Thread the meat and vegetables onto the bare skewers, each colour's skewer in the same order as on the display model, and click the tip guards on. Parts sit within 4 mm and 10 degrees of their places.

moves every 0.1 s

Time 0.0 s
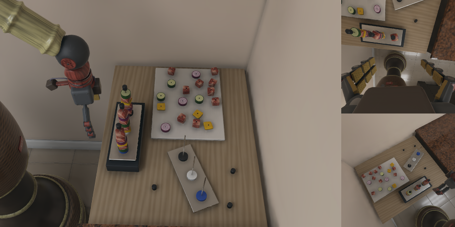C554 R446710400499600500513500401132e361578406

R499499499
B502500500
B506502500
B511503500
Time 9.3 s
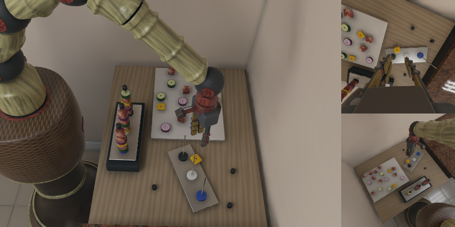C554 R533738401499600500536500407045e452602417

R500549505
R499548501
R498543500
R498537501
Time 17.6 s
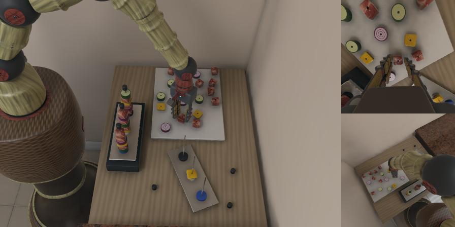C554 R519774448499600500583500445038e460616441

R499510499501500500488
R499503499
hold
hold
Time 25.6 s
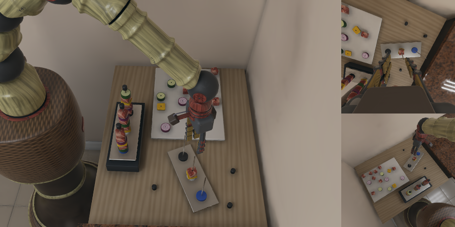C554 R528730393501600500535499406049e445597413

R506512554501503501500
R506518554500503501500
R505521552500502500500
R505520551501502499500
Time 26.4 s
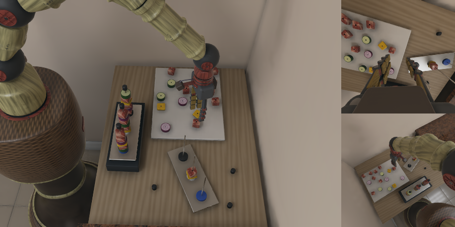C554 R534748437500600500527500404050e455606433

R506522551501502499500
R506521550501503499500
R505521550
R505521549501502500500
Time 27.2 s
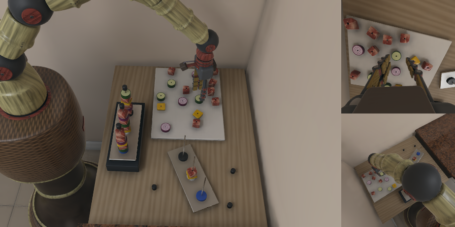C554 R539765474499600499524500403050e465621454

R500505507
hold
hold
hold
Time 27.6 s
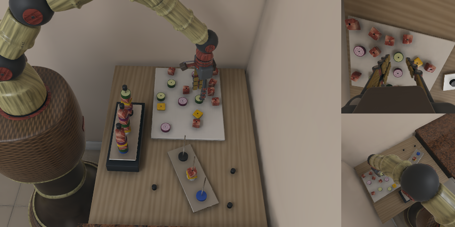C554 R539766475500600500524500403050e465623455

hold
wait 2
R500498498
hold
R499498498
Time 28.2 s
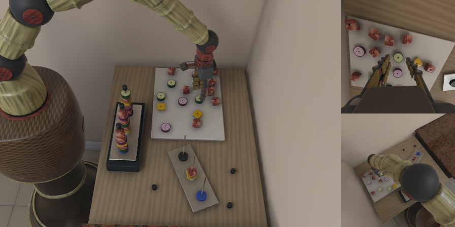C554 R539766475500600500524500403050e466623455

hold
hold
R499509499
R499519499500501500500
R498523498
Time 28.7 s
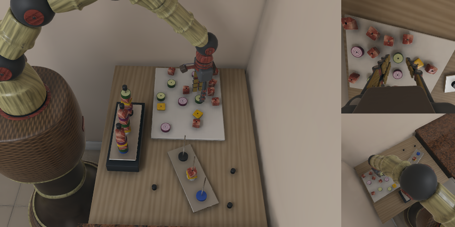C554 R539771475500600500523500403050e467626455

R500517499500500499482
R499510499
hold
R499499499
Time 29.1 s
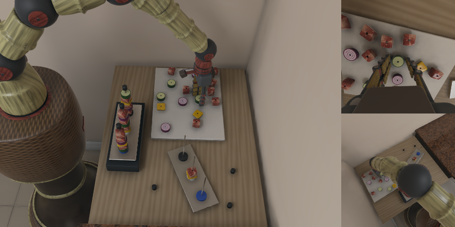C554 R539776475500600500523500403047e469629456

hold
hold
hold
hold
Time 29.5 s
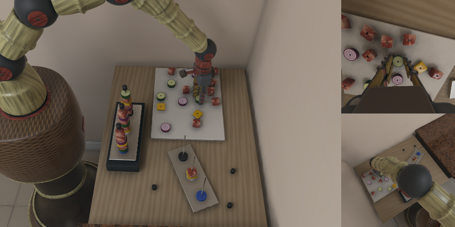C554 R539776475500600500523500403034e469629456

hold
R498489493
R497478485
R496467474
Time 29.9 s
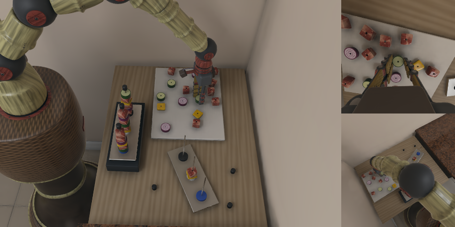C554 R539772472500600500523500403033e467626454

R494464466
R494464460
R494466458500498501500
R494467457
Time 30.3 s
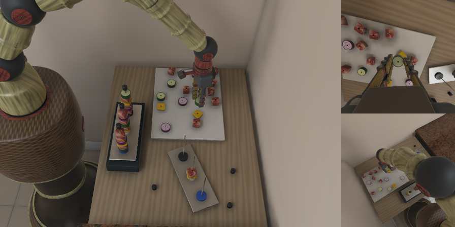C554 R537758457501600501524500403033e461615445

R494467457499497500500
R493467457499497500500
R493467457
R494467456499498501500
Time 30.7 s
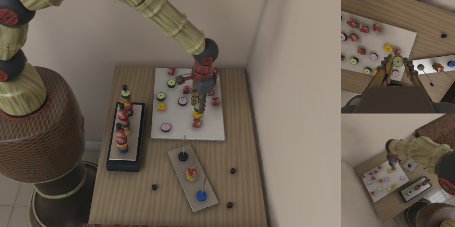C554 R534745439501600501527500404033e454605435

R494468455499497501500
R494471454500497501500
R493474453500498500500
R493479451499498500500
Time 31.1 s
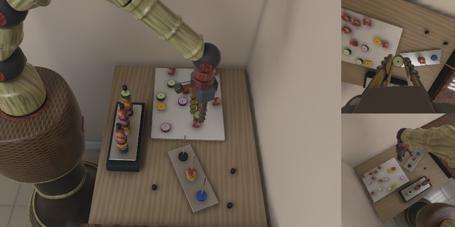C554 R532733420500600501531501405033e448599426

R493485450499497500500
R492494449
R493500449499498500500
R493504452499498500500
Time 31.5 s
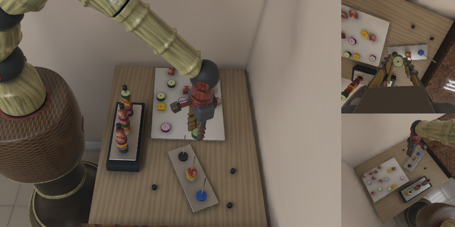C554 R529730399500600501534501406033e446598417

R494505459
R494506470499499500500
R496505482
R497502493
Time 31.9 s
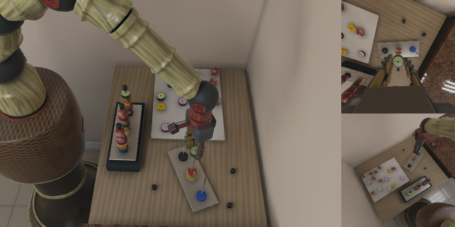C554 R527733385500600501536501407033e446600410

hold
R499498501
hold
hold
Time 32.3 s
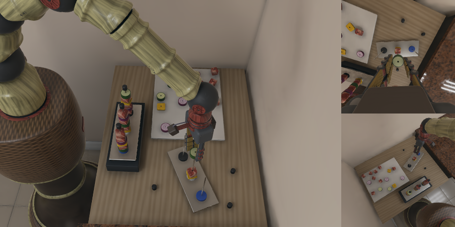C554 R527734385500600500536500407033e447600410

hold
R498498502
R498498503
hold
hold
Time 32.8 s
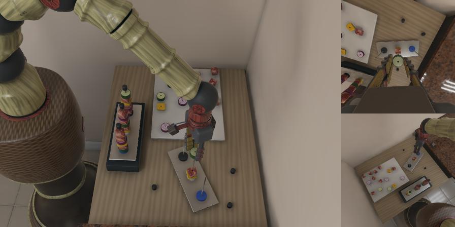C554 R527734385500600500536500407033e446600410

hold
R499499501
R499501501
R499504501
R499508501
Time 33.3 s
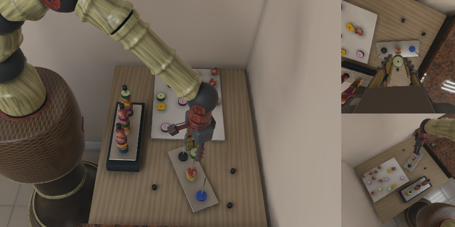C554 R527735385500600500536500407033e447600410

R499514500
R498520500
R498530501
R498538501
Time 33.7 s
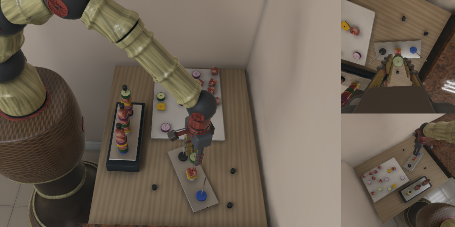C554 R527744385500600500536500407034e451605409

R498543501
R499541501
R498533501
R498521501500500500513
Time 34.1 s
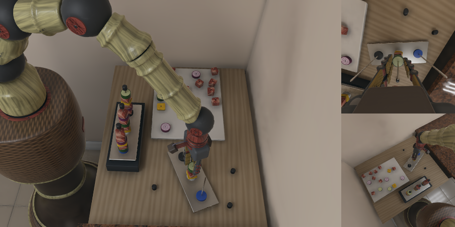C554 R527762385500600500536500407033e458615406

R499508501
R499501501
hold
hold
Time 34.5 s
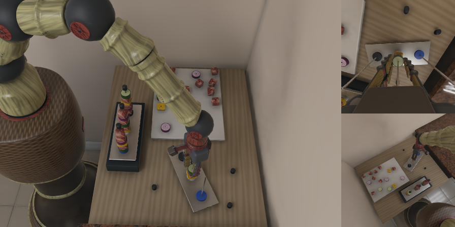C554 R527764385500600500536500407035e459617406

hold
hold
hold
hold
hold
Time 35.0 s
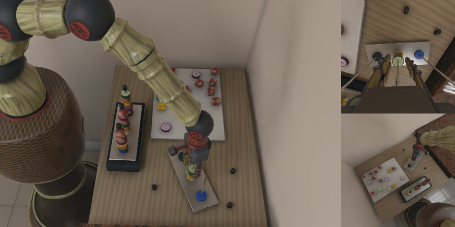C554 R527764385500600500536500407047e459617406

R498485501
R498471501
R499454501
R498447501
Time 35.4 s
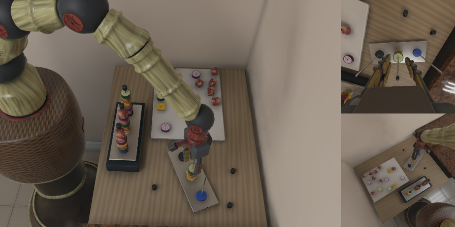C554 R527754385500600500536500407047e455610407

R499442501
R499447504500499500495
R502460515500494500500
R503476529500488501500
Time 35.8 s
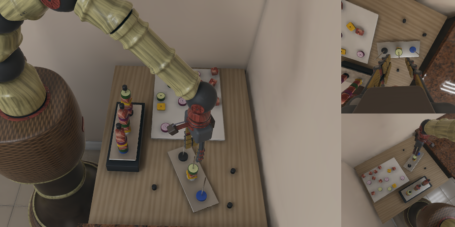C554 R527733387501600500539500408047e446600411

R503491538500484501500
R504500541500481500500
R503507540500481500500
R503510539500481500500
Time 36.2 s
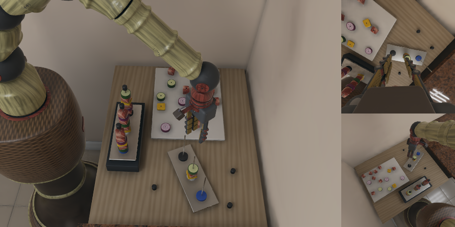C554 R529733403500600499561500421042e447599419

R503513538501481499500
R503516536501481499500
R502519534501481500500
R503522533500481500500
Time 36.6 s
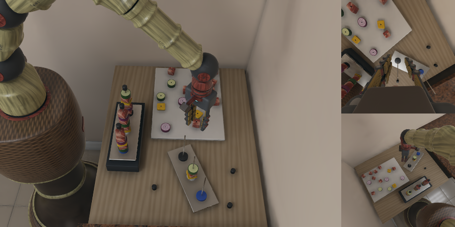C554 R531740418500600500580500441042e451602425

R503525531500481499500
R502527529500481499500
R502528527501481500500
R502528527501481500500
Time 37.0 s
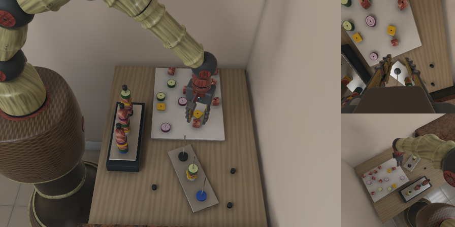C554 R532752431500600500594500465042e457609431

R502528525501483499500
R501527524500487499500
R501523518500493499500
R501516512
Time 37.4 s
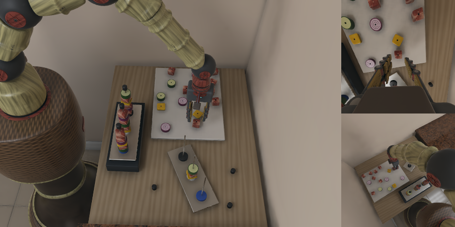C554 R534764441500600499599500484042e462616437

R499508505
hold
hold
hold
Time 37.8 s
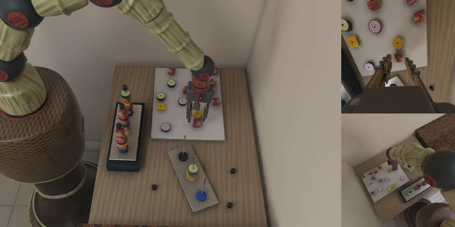C554 R534766442500600500599500484042e463617438

hold
hold
R500499499
R500499498
hold
